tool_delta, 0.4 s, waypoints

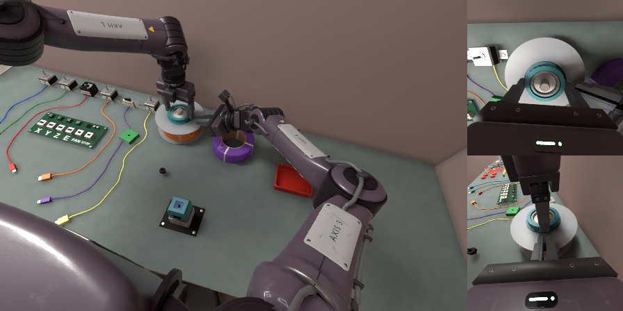R -73 570 526, -80 47 37, 41 -1 91, 5. L -144 560 556, 0 100 0, 94 0 -35, 81. Base. Camera 643, 7 83 56, 100 -8 0

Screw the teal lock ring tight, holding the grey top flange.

R484498506500496502502 L502499501499501610479 B500500500
